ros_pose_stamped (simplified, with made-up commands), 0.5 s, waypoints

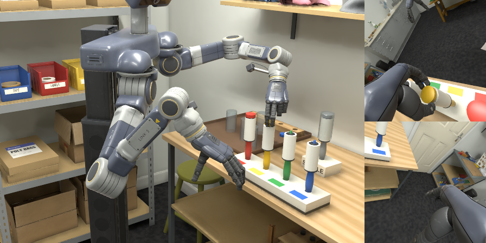R 363 -436 216, 0 0 -100, 100 0 0, 96, tips 15 -12 123, 21 106 124, 4 106 125, -13 107 122, -28 104 102. L 501 17 231, 0 0 -100, 3 100 0, 37, tips 14 -19 124, 24 -70 125, 6 -71 125, -10 -43 56, -22 -42 51. Base. Camera 454 -1413 731, -18 92 -34, 98 19 1
right_pose: {position: {x: 0.3632, y: -0.4359, z: 0.2164}, orientation: {x: -0.707, y: -0.707, z: 0.000, w: 0.002}}
right_gripper: {position: 0.0960}
right_thumb: {thumb_x: 0.0149, thumb_y: -0.0120, thumb_z: 0.1231}
right_index: {index_x: 0.0211, index_y: 0.1056, index_z: 0.1242}
right_middle: {middle_x: 0.0039, middle_y: 0.1063, middle_z: 0.1253}
right_ring: {ring_x: -0.0125, ring_y: 0.1067, ring_z: 0.1216}
right_little: {little_x: -0.0281, little_y: 0.1044, little_z: 0.1022}
left_pose: {position: {x: 0.5005, y: 0.0166, z: 0.2307}, orientation: {x: -0.016, y: -1.000, z: -0.001, w: 0.001}}
left_gripper: {position: 0.0367}
left_thumb: {thumb_x: 0.0144, thumb_y: -0.0190, thumb_z: 0.1242}
left_index: {index_x: 0.0240, index_y: -0.0703, index_z: 0.1251}
left_middle: {middle_x: 0.0059, middle_y: -0.0710, middle_z: 0.1248}
left_ring: {ring_x: -0.0103, ring_y: -0.0426, ring_z: 0.0562}
left_little: {little_x: -0.0218, little_y: -0.0416, little_z: 0.0510}
base: {forward: 0.0000, left: 0.0000, turn_left: 0.000}

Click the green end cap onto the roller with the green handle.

right_pose: {position: {x: 0.3629, y: -0.4361, z: 0.2162}, orientation: {x: -0.707, y: -0.707, z: 0.000, w: 0.001}}
left_pose: {position: {x: 0.5125, y: 0.0582, z: 0.2711}, orientation: {x: 0.053, y: -0.999, z: -0.001, w: 0.001}}
left_gripper: {position: 0.0491}
left_thumb: {thumb_x: 0.0145, thumb_y: -0.0150, thumb_z: 0.1242}
left_index: {index_x: 0.0240, index_y: -0.0782, index_z: 0.1251}
left_middle: {middle_x: 0.0060, middle_y: -0.0795, middle_z: 0.1248}
left_ring: {ring_x: -0.0102, ring_y: -0.0412, ring_z: 0.0632}
left_little: {little_x: -0.0214, little_y: -0.0399, little_z: 0.0573}
base: {forward: -0.0002, left: 0.0001, turn_left: 0.000}
